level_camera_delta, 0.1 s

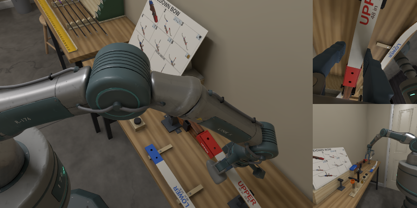R 240 720 344, -11 98 18, -85 0 -52, 50. Base. Camera 843, 2 76 66, 100 -3 0

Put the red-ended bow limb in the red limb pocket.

R500500500 B500500500
